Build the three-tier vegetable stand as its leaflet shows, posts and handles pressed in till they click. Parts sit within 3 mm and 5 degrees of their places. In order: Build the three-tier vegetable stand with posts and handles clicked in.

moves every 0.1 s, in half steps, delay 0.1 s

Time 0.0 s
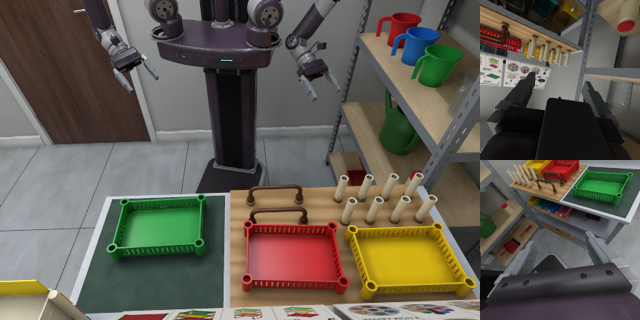C545 R414637483559559444426510433094e383534517 L575648476541547422588501547094e581560528

hold
R500494500 L500494500
R500482500e500482500 L500482500e500482500
R500466500e500466500 L500466500e500466500
R498452500e504454501 L498452500e498452500
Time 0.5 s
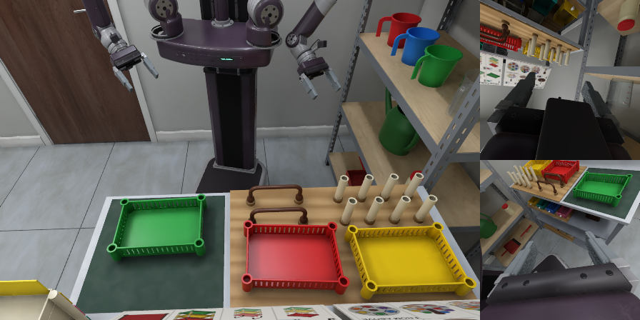C545 R414634483559559444426510433094e384533518 L575646476541547422588501547094e581558528

R498448500e505450503 L498448500e496448499
R498450500e502452500 L500450500e498450500
R500454500e498456500 L500454500e502456500
R500458500e498458500 L500456498e502460500
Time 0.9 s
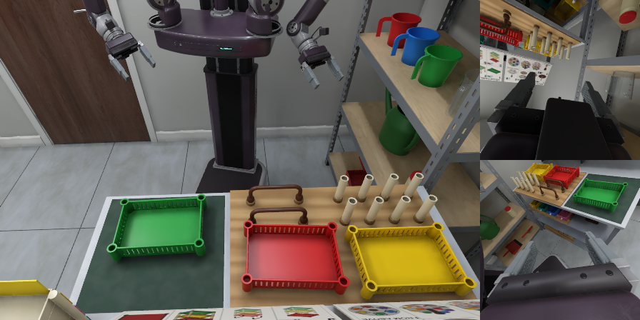C545 R414623483559559444426510433094e385522518 L575635476541547422588501547094e580547528

R500466500e495466497 L500464498e504466499
R500478498e491478496 L498478500e504482501
R498492498 L498492500
hold
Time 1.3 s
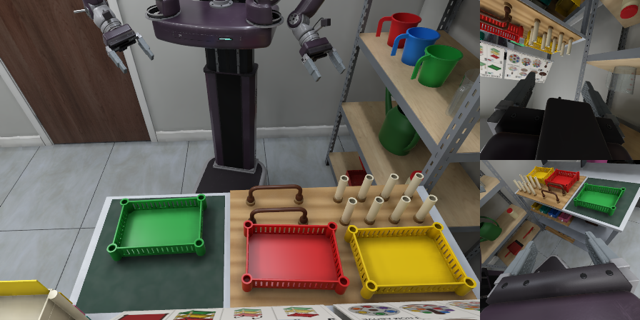C545 R414617483559558444426510433094e383515517 L574629476541547422588501547094e581540528

hold
R500498500
hold
B503502496
B513506486
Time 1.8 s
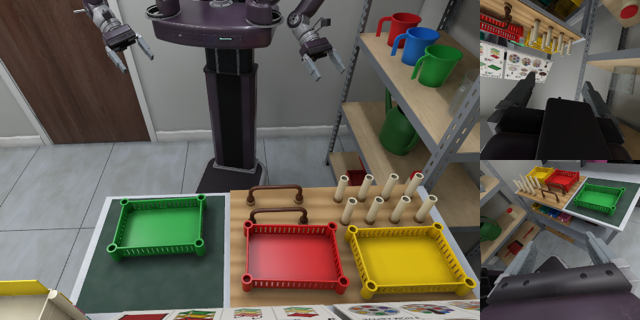C545 R414618483559559444426510433094e383515517 L575629476541547422588501547094e581540528

B526512471
B539517457
B548520447
B553522442
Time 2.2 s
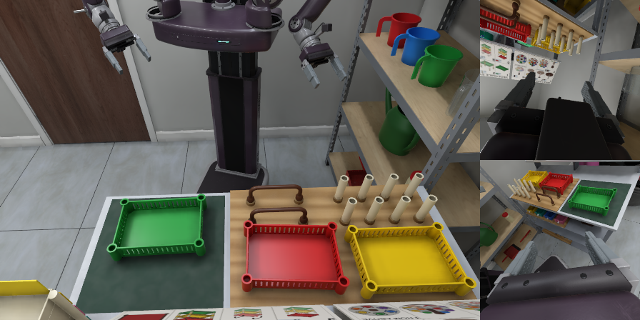C545 R412617479554558439421510439094e384515513 L571628459535547419592501540094e582540508

B554522441
B550521445
B542518453
B530513466
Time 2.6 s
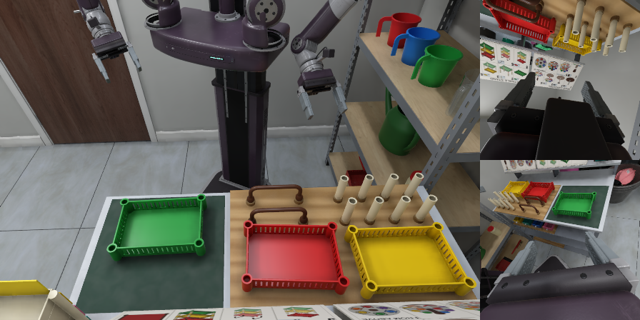C545 R405618464543559431412510453094e384515506 L559629418520547414597501524094e578540468

B517507481
hold
hold
hold
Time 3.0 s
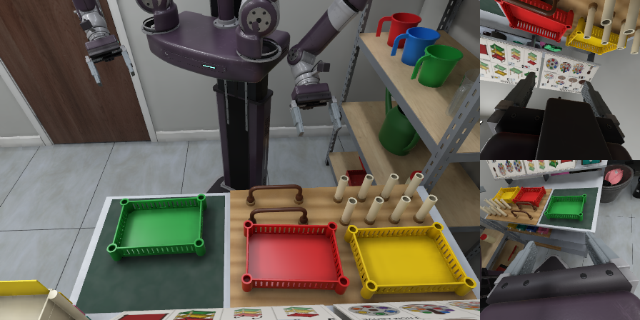C545 R402618460538559429409510459094e383515504 L552629403515547413599501517094e574540453

hold
hold
hold
hold
